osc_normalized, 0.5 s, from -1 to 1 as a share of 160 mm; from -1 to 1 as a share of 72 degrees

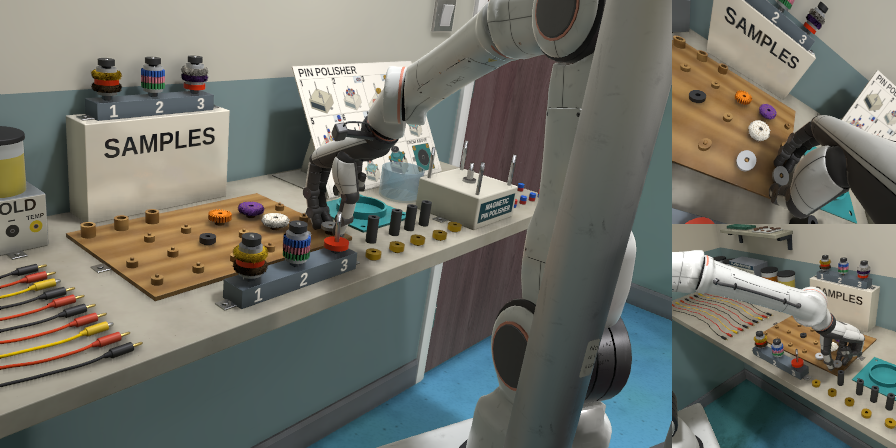R 623 -31 22, -1 0 -100, 99 11 -1, 27, tips 21 41 177, 34 89 178, 9 91 178, -14 57 94, -30 56 84. Base. Camera -360 558 463, 80 -49 -36, -49 -87 10

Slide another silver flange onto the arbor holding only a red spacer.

[0.000, 0.001, 0.076, 0.000, 0.000, 0.000, 0.85, 0.005, 0.048, -0.010, -0.006, -0.023, -0.015, -0.001, -0.023, -0.006, 0.001, 0.002, -0.045, 0.004, 0.010, -0.036, 0.000, 0.000, 0.000]
